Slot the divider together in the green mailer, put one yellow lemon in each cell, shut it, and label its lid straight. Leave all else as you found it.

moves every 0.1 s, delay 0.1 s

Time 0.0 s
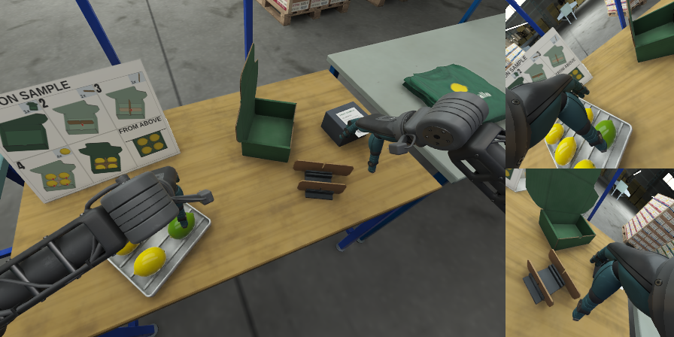C557 R565613340499600500464499593096t515488623i521606624m504606625r487607622e636595259 L454616307500600499537499407096t515512623i521394624m504394625r487393622e390588233

hold
R500498500 L500498500
R500492500e500493500 L500492500e500493500
R500485500e500485500 L500485500e500484500
R500479500e500479500 L500479500e500479500
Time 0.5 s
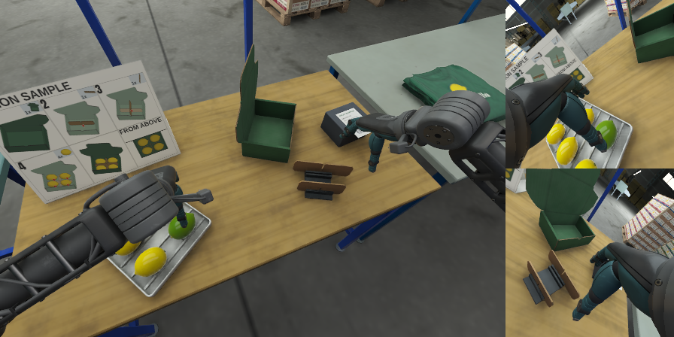C557 R565612340499600500464499593096t515488623i521606624m504606625r487607622e636596259 L454615307500600499537499407096t515512623i521394624m504394625r487393622e390589233

R500475500e500477501 L500475500e500478501
R500474500e500477502 L500475500e501478501
R500478500e500478501 L500478500e500479501
R500482500e500481500 L500481500e500481500
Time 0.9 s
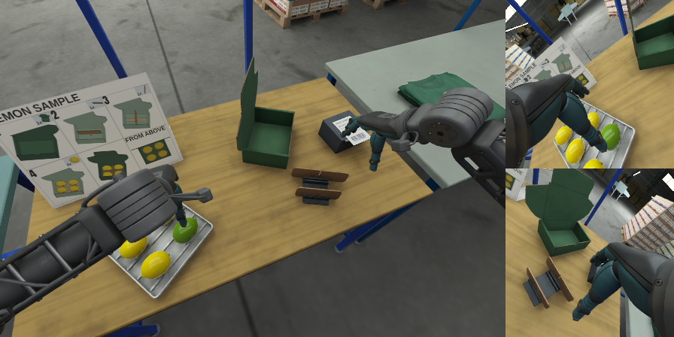C557 R565611340499600500464499593096t515488623i521606624m504606625r487607622e636594259 L454614307500600499537499407096t515512623i521394624m504394625r487393622e390587233

R500482500e500481500 L500482500e500481500
R500481500e500481500 L500482500e500481500
R500481500e500481500 L500481500e500481500
R500482500e500481500 L500481500e500481500
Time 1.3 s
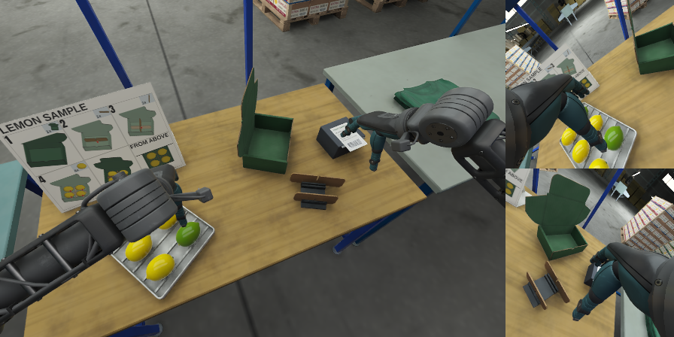C557 R565611340499600500464499593096t515488623i521606624m504606625r487607622e636595259 L454614307500600499537499407096t515512623i521394624m504394625r487393622e390588233

R500482500e500482500 L500482500e500482500
R500482500e500482500 L500483500e500482500
R500485500e499484499 L500485500e500483499
R500490500e499487498 L500490500e500486498
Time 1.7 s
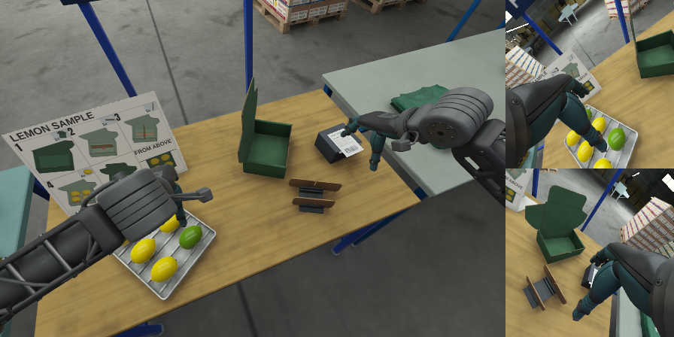C557 R565611340499600500464499593096t515488623i521606624m504606625r487607622e636594259 L454615307500600499537499407096t515512623i521394624m504394625r487393622e390588233

hold
L500500500
hold
hold
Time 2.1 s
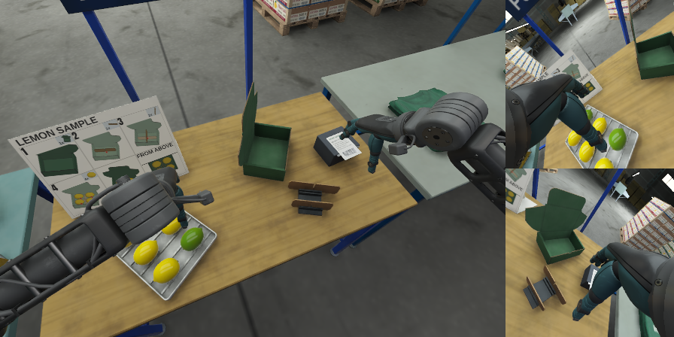C557 R565613340499600500464500593096t515488623i521606624m504606625r487607622e636595259 L454616307500600499537499407096t515512623i521394624m504394625r487393622e390588233

hold
hold
Ri501500500r500495501
Rm501500500r500472499
Ri502500500m502500500r501440477
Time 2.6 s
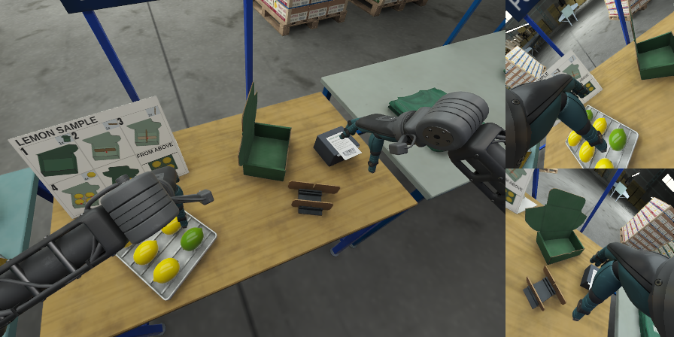C557 R565613340499600500464499593096t515488623i522605624m504606625r487603622e636595259 L454616307500600499537499407096t515512623i521394624m504394625r487393622e390588233

Rr502442452
Rr505469452
Rr502493469
hold
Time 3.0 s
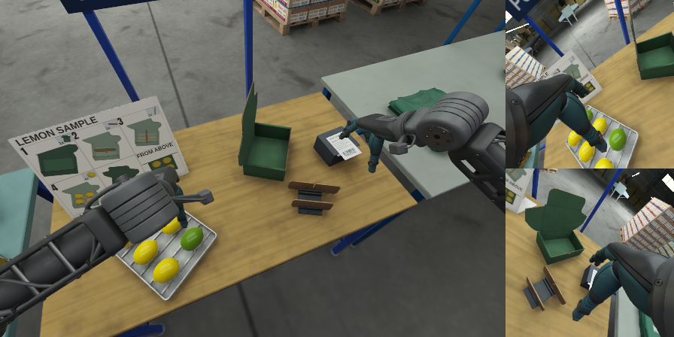C557 R565613340499600500464499593096t515488623i523606624m506606625r490541571e636595259 L454616307500600499537499407096t515512623i521394624m504394625r487393622e390588233

Rr500500495
hold
Li499500500m500513500r500505501
Li497500500m500539491r500528499
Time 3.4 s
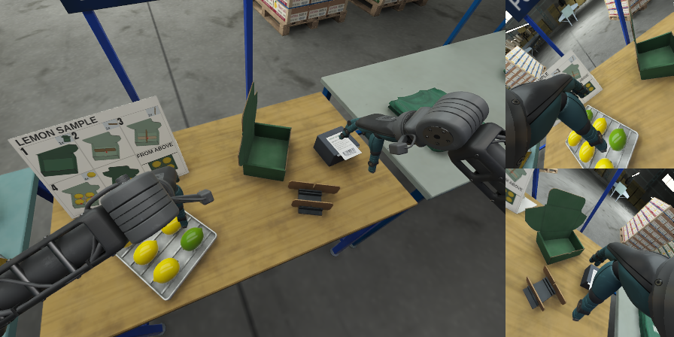C557 R565613340499600500464499593096t515488623i523606624m506606625r490541567e636595259 L454616307500600499537499407096t515512623i521394624m504397625r488394622e390588233

Li495500500m501556468r501560477
Li495500500m502545454r502558452
Lm502522461r505532448
hold
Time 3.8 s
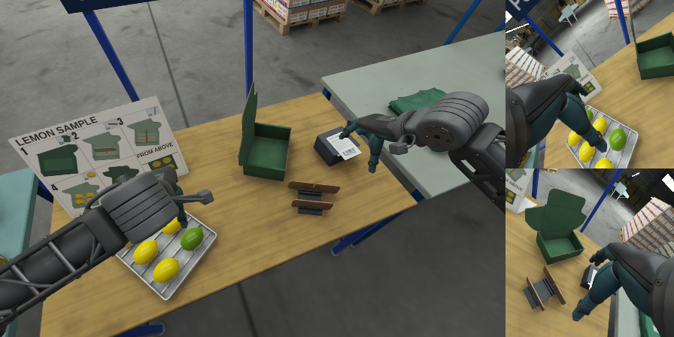C557 R565613340499600500464499593096t515488623i523606624m506606625r490541567e636595259 L454616307500600499537499407072t515512623i516395624m505454587r490458587e390588233

Lr500501491
Lm500500498r500500497
hold
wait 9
R493499500502500501500t500506501i500491501m500493500 L495503499500503500500
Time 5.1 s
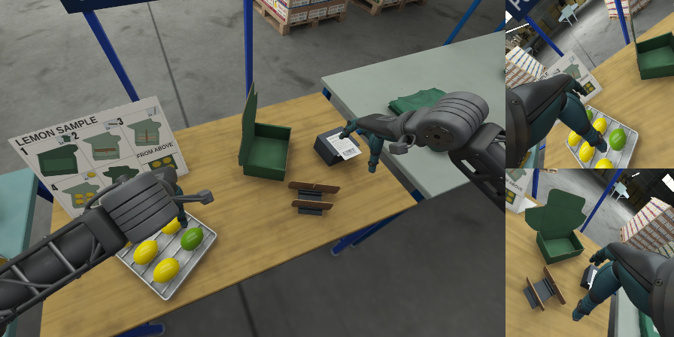C557 R565613340499600500464499593096t515488623i523606624m506606625r490541567e636595259 L454616307500600499537499407072t515512623i515395624m506456575r490460566e390588233

R485498500505500502500t500512501i500485501m500488500 L490508499500507500500
R473497500510500504500t500514501i501486500m500488500 L481514498500513500500
R463496501513500505500t500513500i501489500m500488500 L474520497500518500500
R456495502515499506500t500513500i500488500m500488500 L467524496500522500500
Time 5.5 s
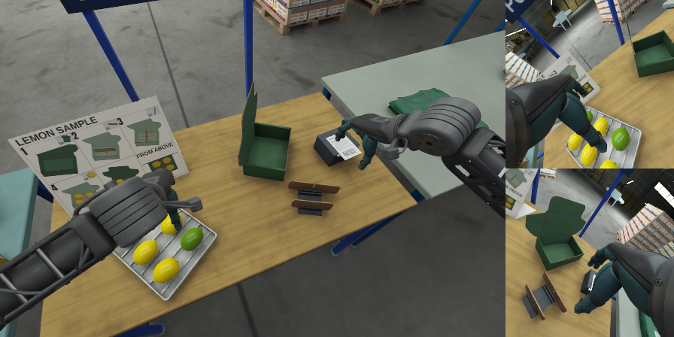C557 R556612341495599511464488593076t515501624i524590625m506594625r490541567e635595261 L449621306500600499523499403072t515512623i515395624m506456575r490460566e383590223

R453494505517498507500t500513500i500487500m501488500 L464527496501524500500
R452493510515494506500t500513500i500488500m501488500 L462528497501525500500
R453493516511489505500t500511500i500488500m500488500 L463528496501525500500
R459492525506483503500t500509500i500489500m500488500 L467524498501523500500
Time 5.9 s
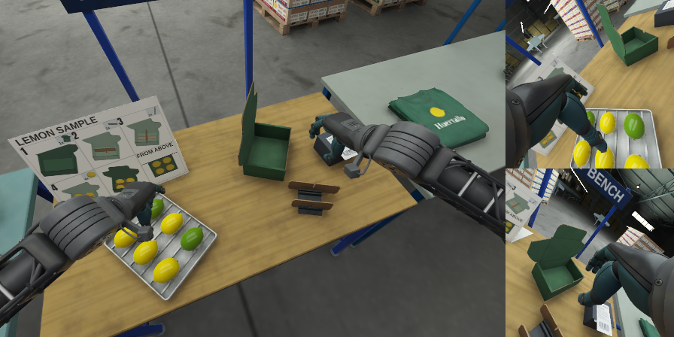C557 R535608345485594532460465585045t515517624i524575625m507579625r490541567e628600269 L433632304500600500487499401072t515512623i515395624m506456575r490460566e375590206

R464492532502479500500t500509500i500495500m500489500 L472521498500520500500
R469491537499476498500t500504500i500496500m500495500 L480515499500514500500e496495489
R472492539498474498500t500503500m500496500 L487509499501509500500
R472493540498474498500t500502499m500498499 L494504500
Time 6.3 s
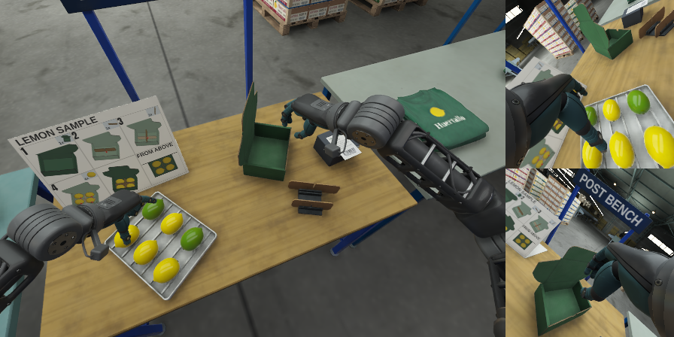C557 R519605358476593527435464567026t515525624i524566625m506567625r490541567e614602283 L423641303500600500463500407072t515512623i515395624m506456575r490460566e373588200

R470495541497475498500t501511497i499494498m500493498r500500498
R469496542498477498500t500504499i500498499m500498499r500500499 L500500500
R469497542498479498500t501509498i499496499m500496499r500500498
R472499537499482498500t499496502i500504501m500503501r500500501
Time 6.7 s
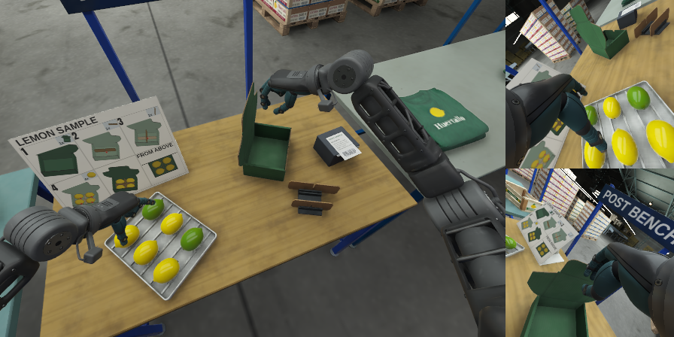C557 R505603375472595514414469539015t516532623i523562624m506562624r490541565e590599299 L422641303500600501461501408072t515512623i515395624m506456575r490460566e373588199

R476499533499485498500
R483500525499489498500
R489500517500493499500
R496502509501497499500t500499500
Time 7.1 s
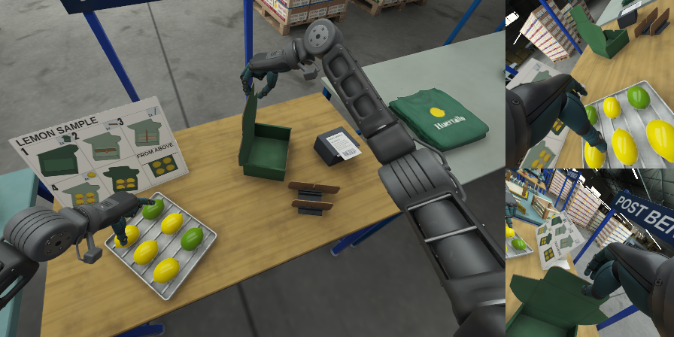C557 R495603386472596506406472522021t515529624i523565625m506565625r490541566e573590306 L422641303500600501461501408072t515512623i515395624m506456575r490460566e374588199

hold
hold
hold
hold
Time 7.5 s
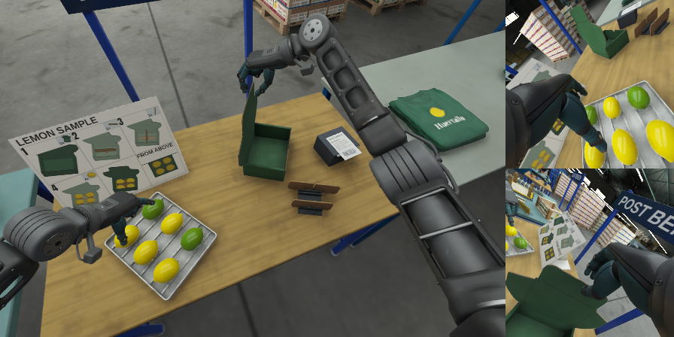C557 R494603388473596506406473519022t515528624i523565625m506565625r490541566e569587307 L422641303500600501461501408072t515512623i515395624m506456575r490460566e373588200

R500500500
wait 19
R498505499t500502500
R496512498t501510498i500496499m500496499r500500499
R496518498t500503500i500497500m500497500r500499500
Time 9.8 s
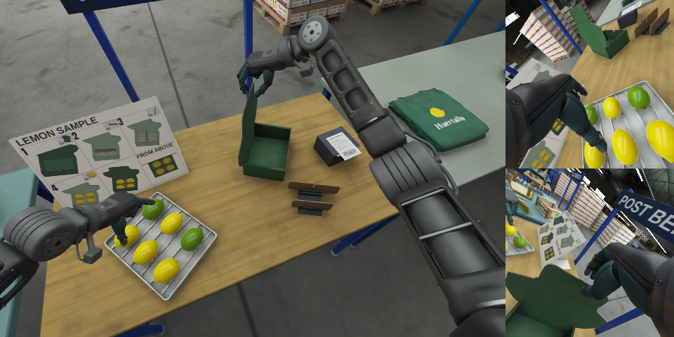C557 R493605388473596506406473519021t515529624i523565625m506565625r490541566e569587307 L422641303500600501461501408072t515512623i515395624m506456575r490460566e373588200

R498520500t501510497i500496499m500496498r500500499
R500518501t500497501i500499501m500500501r500500501
R500514500
R500508499
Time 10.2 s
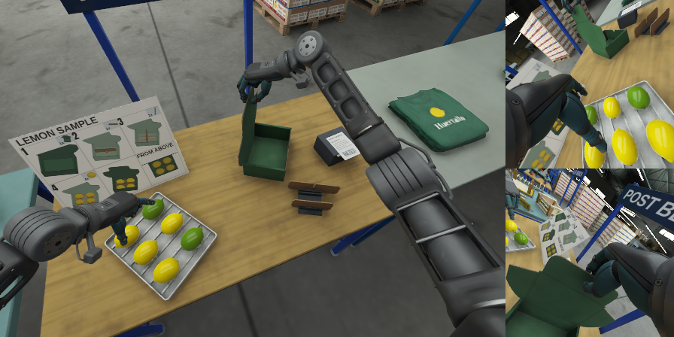C557 R493613388473596506406472519014t515534624i523562625m507562625r490540566e569592306 L422641303500600501461501408072t515512623i515395624m506456575r490460566e373588200

hold
hold
R500500501
Rr500500499
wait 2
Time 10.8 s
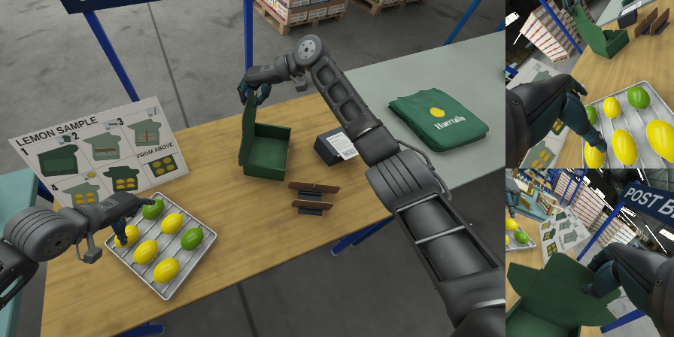C557 R492614388473596506406472519016t515532624i523562626m507562625r490540566e569592306 L422641303500600501461501408072t515512623i515395624m506456575r490460566e373588200

hold
Rt500505500i500494500m500495500
hold
Rt500505500i500494500m500494500
Rt500505500i500493500m500494500
Rt500505500m500494500
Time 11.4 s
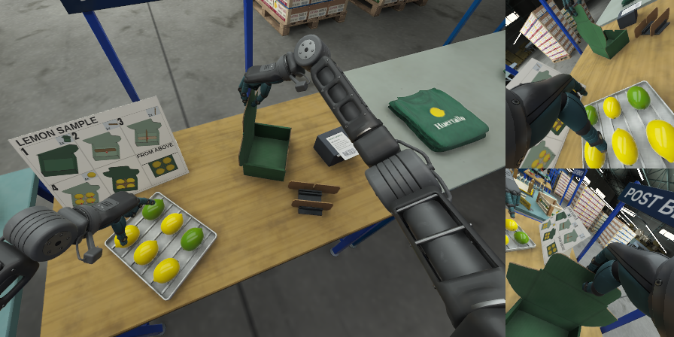C557 R492614388473596506406472519006t515536625i523556626m507557626r490540566e568592306 L422641303500600501461501408072t515512623i515395624m506456575r490460566e373588200

Rt500505500i500495499m500495500
Rt500504498i499495498m500498498
Rt501510496i499494497m499497497r500500498
Rt501515494i498492497m499494496r500500497
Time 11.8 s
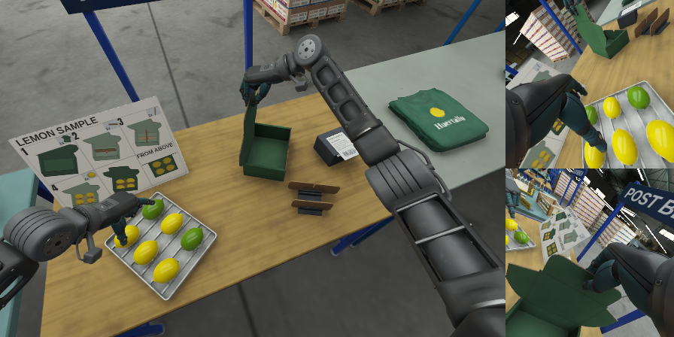C557 R492613388473596506406472519000t515538625i524552626m507553626r490540566e568592306 L422641303500600501461501408072t515512623i515395624m506456575r490460566e373588200

Rt502515494r500500497
Rr500500497
Ri498492497r500500497
R500495500
R500487500r500501497
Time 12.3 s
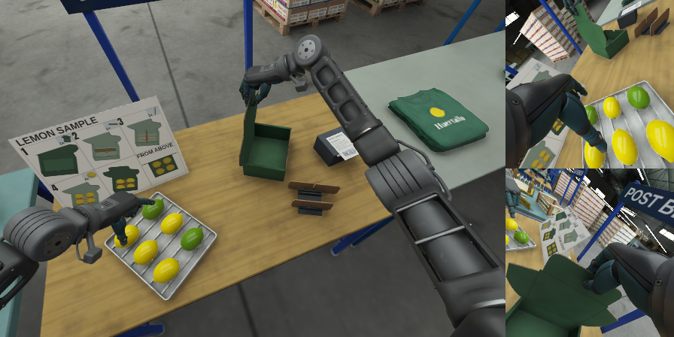C557 R492614388473596506406473519000t515539624i524552626m506553625r490541561e568592306 L422641303500600501461501408072t515512623i515395624m506456575r490460566e373588200

R500477500
R500468500
R500463498499501500500r500501498
R499461494499503500500
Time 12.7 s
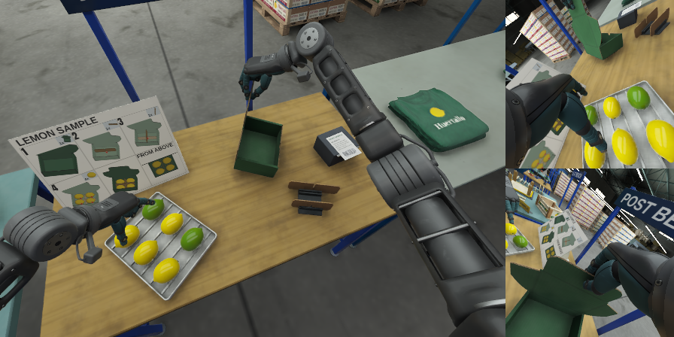C557 R492603388473596506406472519000t515539624i525551626m506553625r490542558e568586307 L422641303500600501461501408072t515512623i515395624m506456575r490460566e373588200

R498469485500507500500
R497483474500513500500e530514495
R495495467500517499500
R494498460500520499500
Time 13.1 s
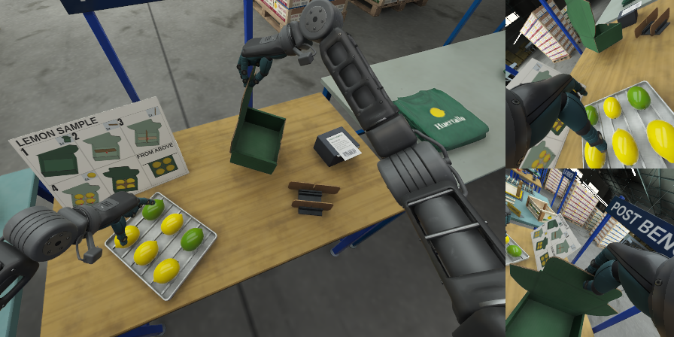C557 R492592382474596509408473530000t515539624i525551626m506553625r490542557e575588306 L422641303500600501461501408072t515512623i515395624m506456575r490460566e374588199

R492499453499524500500
R492501447499526500500
R491501445500527500500
R491500445500528500500
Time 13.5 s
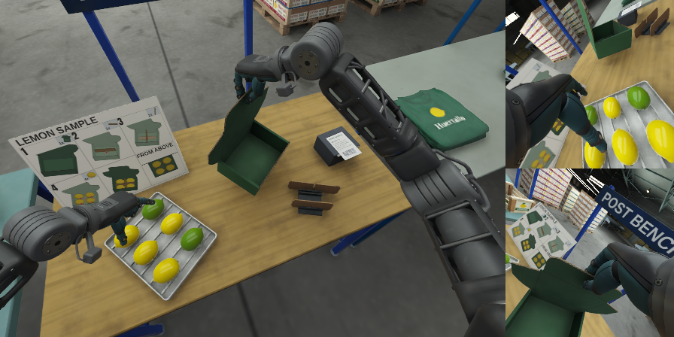C557 R490591360480596518427473563000t515539624i525551626m506553625r490542557e589596301 L422641303500600501461501408072t515512623i515395624m506456575r490460566e373588200

R491499446500529500500
R493502452500526500500
R494509461501521501500
R496517473501514500500
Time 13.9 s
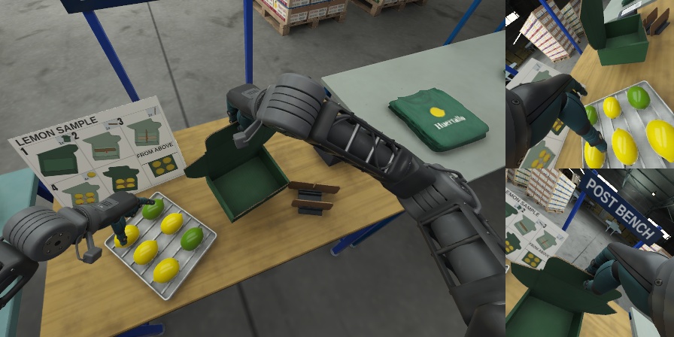C557 R487592339488596526458472586000t515539624i525551626m506553625r490542557e583599301 L422641303500600501461501408072t515512623i515395624m506456575r490460566e374588200

R498523487501507500500
R499524498
R498523505
R496518513
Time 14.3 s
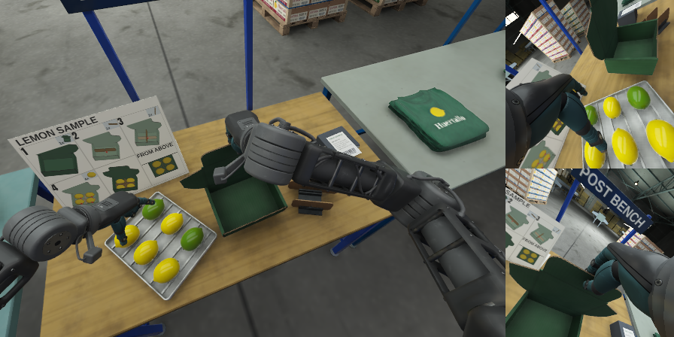C557 R486600334489595528467470589000t515539624i525551626m506553625r490542557e583603299 L422641303500600501461501408072t515512623i515395624m506456575r490460566e373588200

R492512521499500499500
R491508526498500499500
R491506526497500499500t502515495i497492497r500501499
R491507525497500499500
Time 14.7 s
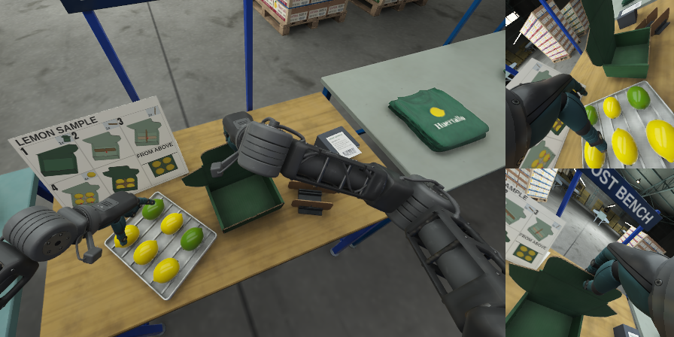C557 R484607342491596526466472590000t515539624i525551626m506553625r490542557e581604299 L422641303500600501461501408072t515512623i515395624m506456575r490460566e373588200

R492508524498500500500
R492509522498500500500e492496503
R493510521498500499500
R493509520498500499500
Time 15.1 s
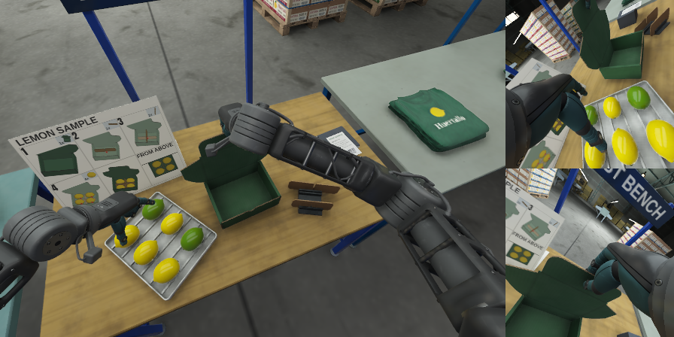C557 R479611353492597522466477591000t515539624i524551626m506553625r490543556e575603301 L422641303500600501461501408072t515512623i515395624m506456575r490460566e373588200

R494508517498500500500
R496505511
R499504505
hold
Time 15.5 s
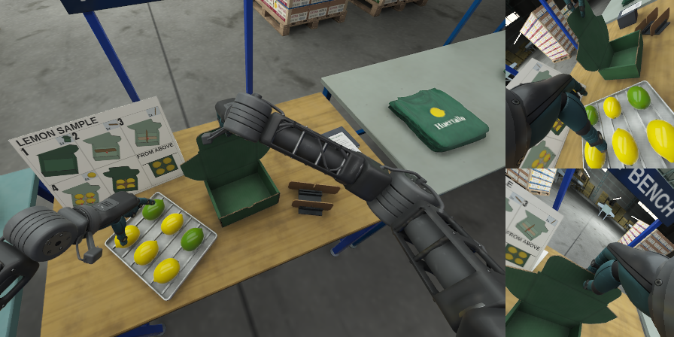C557 R477613359492598519465479591000t515539624i524551626m506553625r490543556e573602301 L422641303500600501461501408072t515512623i515395624m506456575r490460566e374589199

R502504499
hold
hold
hold
hold
hold
hold
hold
hold
hold
hold
hold
hold
hold
hold
hold
hold
hold
hold
hold
hold
hold
hold
Rt504515494
hold
hold
hold
hold
hold
hold
hold
hold
hold
hold
hold
hold
hold
hold
hold
hold
hold
hold
hold
hold
Rt502514495
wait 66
R501502499500501499500
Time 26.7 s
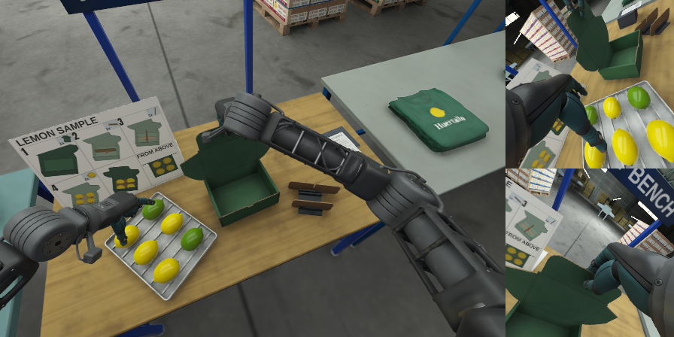C557 R477613359492598520465479591000t515539624i524552626m506553625r490543556e573602301 L422641303500600501461501408072t515512623i515395624m506456575r490460566e374588200

R502500498500503499500
R502499497500504500500
R501499496500505500500
R501499495500504500500
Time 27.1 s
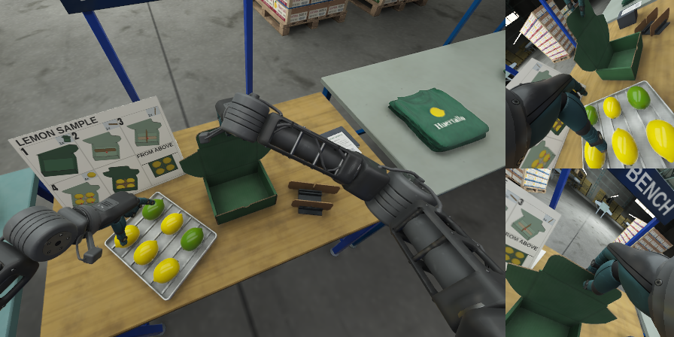C557 R477613358494598520470479593000t515539624i524552626m506553625r490543556e571602301 L422641303500600501461501408072t515512623i515395624m506456575r490460566e373588200

R500499496500503500500
hold
R500501499
hold
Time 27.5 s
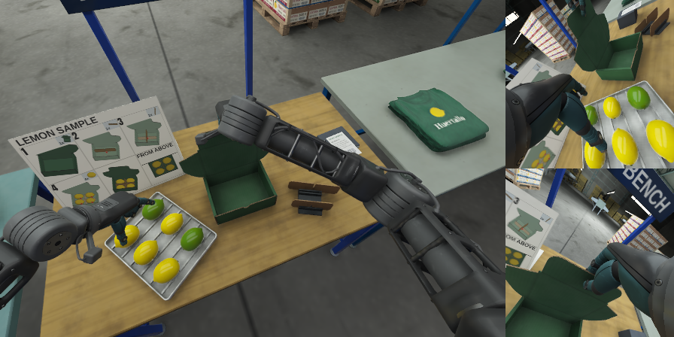C557 R478613357494598520473479594000t515539624i524551626m506553625r490543556e571603301 L422641303500600501461501408072t515512623i515395624m506456575r490460566e373588200

hold
R500500500
hold
hold
hold
hold
hold
hold
hold
hold
hold
hold
hold
hold
Rt504515495
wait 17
Rt502509497i499495498m500496498
Rt500502500i500499500m500499500
Rt500498500i500502500m500502500
Rt500496500i500505500m500504500
Rt500492499i500509499m500508499r500499502
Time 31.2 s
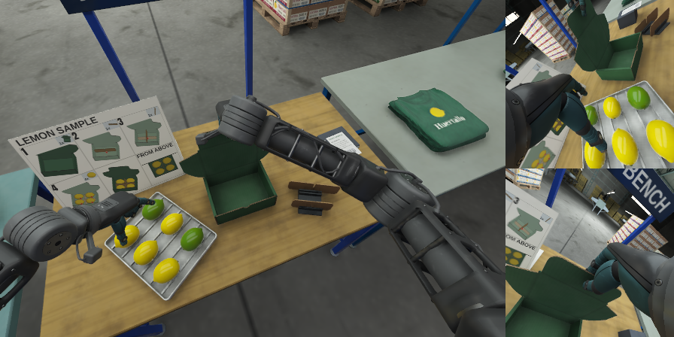C557 R478612357494598520473479594002t515537625i524552626m507555625r490543556e571603301 L422641303500600501461501408072t515512623i515395624m506456575r490460566e373588200

Rt501489499i500517498m500510500r500499505
Rt500493500i500514499r500499505
Rt500497500i500506499r500499505
Rr500499505
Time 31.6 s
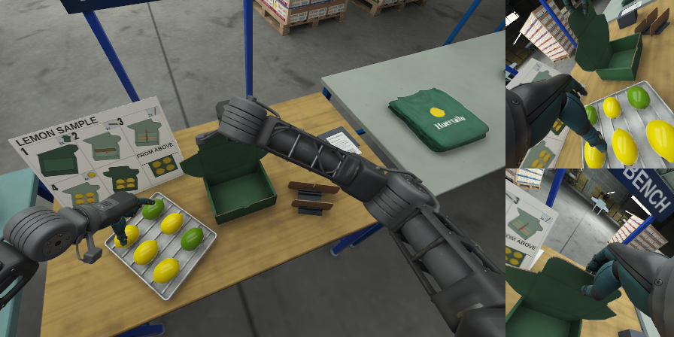C557 R478613357494598520473479594024t515527624i524567625m507565625r490542561e571603301 L422641303500600501461501408072t515512623i515395624m506456575r490460566e373588200

Rt500501500i500498500r500499504
R501497500r500499503
R504490501
R510481502
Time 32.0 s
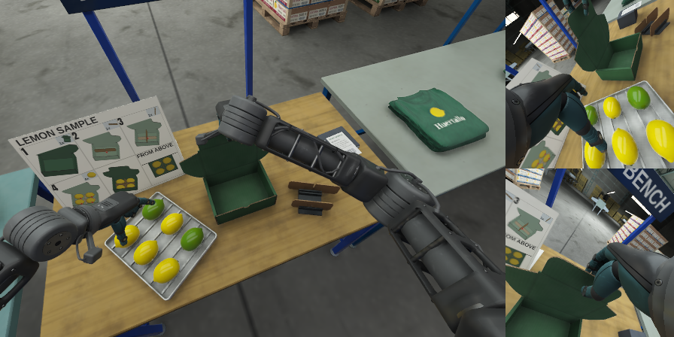C557 R478612357494598520473479594023t515528624i524566625m507565625r490541565e571603301 L422641303500600501461501408072t515512623i515395624m506456575r490460566e373588200

R517471503
R526471501500502502500
R538485495498505505500e534498496
R549500491497507508500
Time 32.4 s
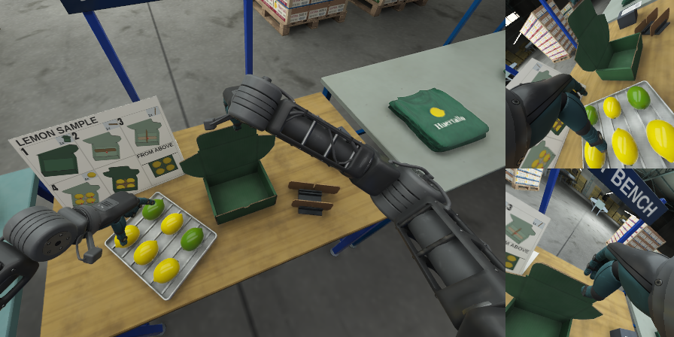C557 R487601357492598520475479595022t515528624i524565625m507565625r490540566e580599302 L422641303500600501461501408072t515512623i515395624m506456575r490460566e374589199

R553508489497508509500
R552513489497508509500
R549519489497508508500
R546525489497507507500
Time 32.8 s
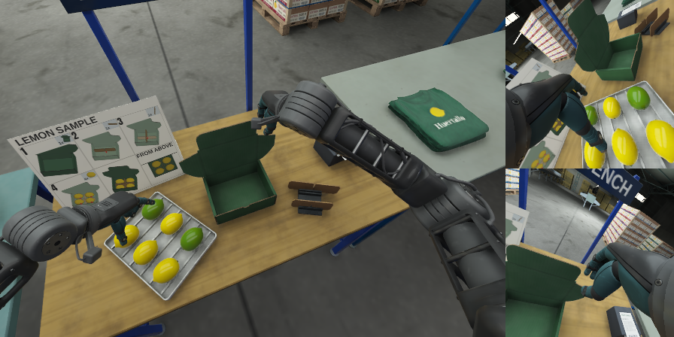C557 R506604354483597517488480597022t515528624i524565625m507565625r490540566e597602295 L422641303500600501461501408072t515512623i515395624m506456575r490460566e373588200

R542532490498506507500
R539537491498506507500
R536540492498506506500
R534541493498505505500
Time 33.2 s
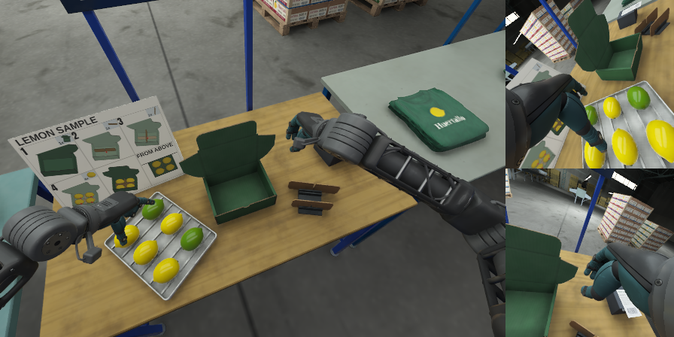C557 R527619349473595516501483599022t515528624i524565625m507565625r490540566e622601276 L422641303500600501461501408072t515512623i515395624m506456575r490460566e373588200

R533542493498505505500
R533542493498505506500
R533543493498505506500
R532542493499505505500
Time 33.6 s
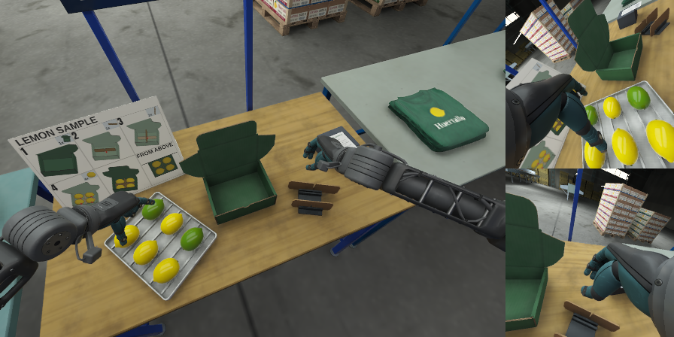C557 R541638346466593516510487599022t515528624i524565625m507565625r490540566e635590265 L422641303500600501461501408072t515512623i515395624m506456575r490460566e373588200

R530539493499505505500
R526533494498504504500
R519524496499503503500
R512514498
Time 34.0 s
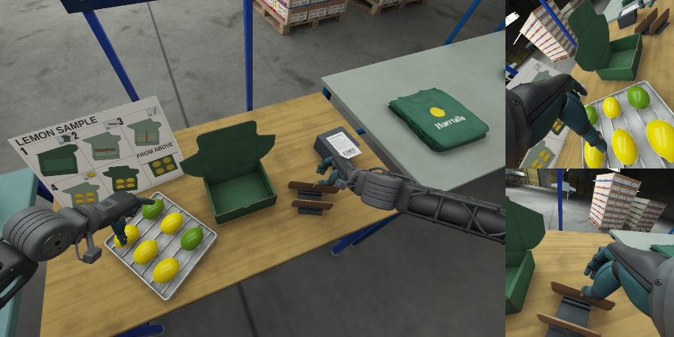C557 R553653343461591516517490598022t515528624i524565625m507565625r490540566e639582262 L422641303500600501461501408072t515512623i515395624m506456575r490460566e373588200

R505506499
R501502500499500500500
hold
hold
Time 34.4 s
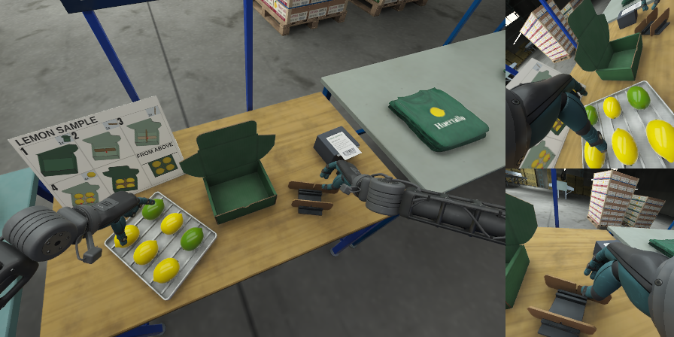C557 R555656343460590516518491598022t515528624i524565625m507565625r490540566e639581261 L422641303500600501461501408072t515512623i515395624m506456575r490460566e373588200

hold
hold
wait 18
R501505502t500502500i500498500m500498500
R502512503i500499500
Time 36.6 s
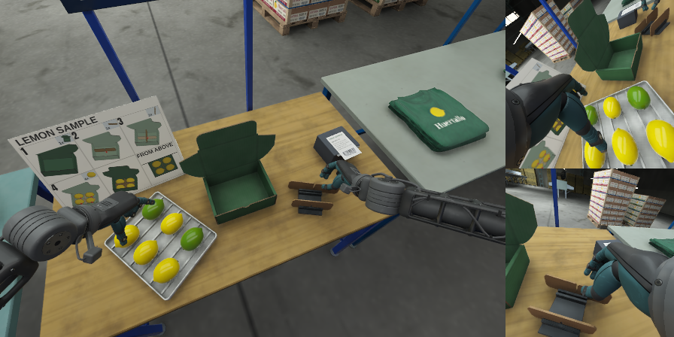C557 R555656343460590516518491598022t515528624i524565625m507565625r490540566e639581261 L422641303500600501461501408072t515512623i515395624m506456575r490460566e373588200

R501517502t500507499i500497499m500496499r500500498
R501518501t500501500i500499500m500499500r501500500
R501516501t500506499i500496499m500497499r500500499
R500513500t500501500i500500501m500499500r500500501
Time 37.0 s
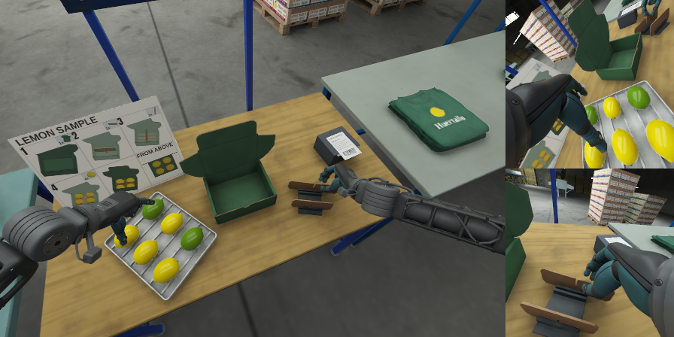C557 R555664344460590516518491598015t515533624i524562625m507562625r490540565e637590259 L422641303500600501461501408072t515512623i515395624m506456575r490460566e373588200

R500507500t501506499i500498500m500497499r500500499
Rt500497501i500501501m500501501r500500501
Rm500502501
R500500500i500501500
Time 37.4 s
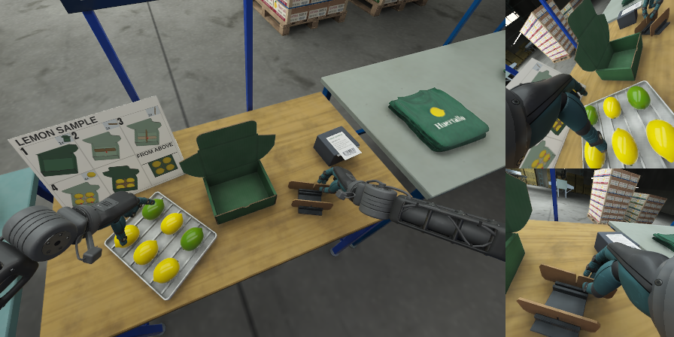C557 R555666344460590516518491598014t515533624i524562626m507561625r490540566e637592259 L422641303500600501461501408072t515512623i515395624m506456575r490460566e373588200

hold
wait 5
Rt500505500i500495500m500495500 Lt500491502i500515502
Lt500488502i500518502
Rt500505500i500495500m500494500 Lt500487501i500515501
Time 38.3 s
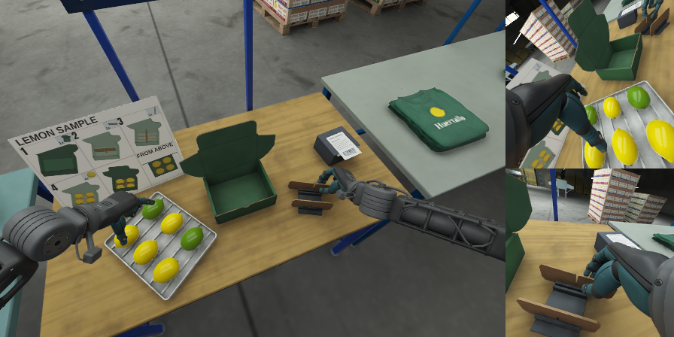C557 R555666344460590516518491598014t515533624i524561625m507561626r490540566e637592259 L422641303500600501461501408068t515510624i515398625m506456575r490460566e373588200

Rt500505500i500495500m500494500 Lt500490500i500511500
Rt500504500i500495500m500494500 Lt500491500i500511500
Rt500504500i500494500m500495500 Lt500490500i500511500
Rt500503499i500498499m500498499 Lt500490500i500511500
